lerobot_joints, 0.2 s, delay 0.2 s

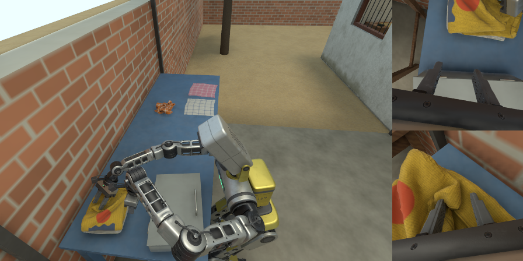R joints 89 10 -89 33 -72 46 -28, 733 -58 62, 55 49 -68, 68 -73 2, 44. L joints 120 21 -96 79 107 -90 43, 509 64 217, 25 -6 -97, -25 -97 0, 54. Torso joints 240. Base. Camera 298 552 1013, -10 -76 -65, -99 14 -1
{"right_j1.pos": 88.8, "right_j2.pos": 9.8, "right_j3.pos": -88.8, "right_j4.pos": 32.7, "right_j5.pos": -72.5, "right_j6.pos": 45.8, "right_j7.pos": -28.3, "right_grip.pos": 40, "left_j1.pos": 120.4, "left_j2.pos": 20.8, "left_j3.pos": -95.7, "left_j4.pos": 78.5, "left_j5.pos": 106.6, "left_j6.pos": -90.0, "left_j7.pos": 43.2, "left_grip.pos": 49, "t1.pos": 239.7, "forward.pos": 0.0, "left.pos": 0.0, "turn_left.pos": 0.0}

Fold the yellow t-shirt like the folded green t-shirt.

{"right_j1.pos": 88.6, "right_j2.pos": 8.2, "right_j3.pos": -88.8, "right_j4.pos": 30.0, "right_j5.pos": -72.2, "right_j6.pos": 46.2, "right_j7.pos": -26.0, "right_grip.pos": 40, "left_j1.pos": 120.4, "left_j2.pos": 20.7, "left_j3.pos": -95.7, "left_j4.pos": 78.5, "left_j5.pos": 106.6, "left_j6.pos": -90.0, "left_j7.pos": 43.2, "left_grip.pos": 49, "t1.pos": 239.6, "forward.pos": -0.1, "left.pos": 0.0, "turn_left.pos": 0.0}
